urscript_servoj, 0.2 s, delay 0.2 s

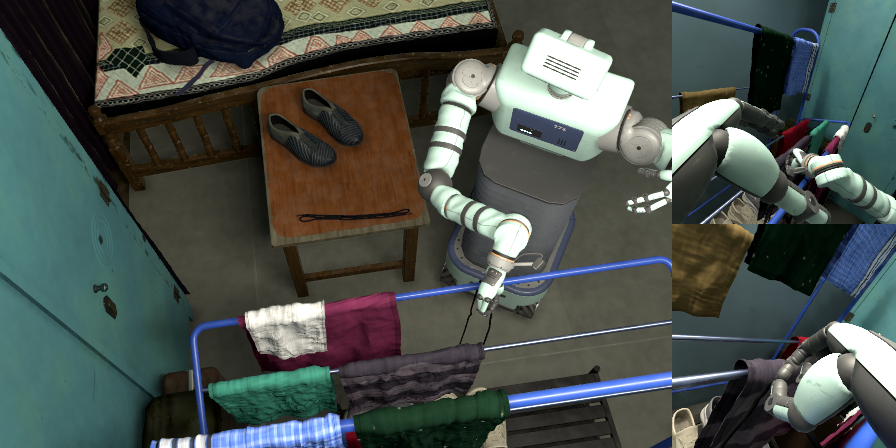R joints 83 13 -40 81 45 -110 114, 653 52 1014, 38 21 -90, 90 -31 31, 0, tips 14 32 91, 16 45 92, 5 37 57. L joints 42 92 32 117 140 -79 97, 376 233 1299, 8 -87 -49, -99 -1 -14, 81, tips 13 10 103, 18 -89 104, 3 -89 105. Torso joints 184. Camera 1287 79 2578, -39 -26 -88, -45 89 -7
servoj([1.4426, 0.2321, -0.6921, 1.4209, 0.7768, -1.9208, 1.9922]) # right
rq_move(255) # right
set_thumb([0.014, 0.032, 0.091]) # right
set_index([0.016, 0.045, 0.092]) # right
set_middle([0.005, 0.037, 0.057]) # right
servoj([0.7284, 1.6018, 0.5562, 2.0442, 2.4506, -1.3838, 1.6874]) # left
rq_move(0) # left
set_thumb([0.013, 0.010, 0.103]) # left
set_index([0.018, -0.089, 0.104]) # left
set_middle([0.003, -0.089, 0.105]) # left
set_torso([0.184])

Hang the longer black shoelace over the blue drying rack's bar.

rq_move(232) # right
set_thumb([0.014, 0.026, 0.091]) # right
set_index([0.015, 0.054, 0.092]) # right
set_middle([0.005, 0.037, 0.062]) # right
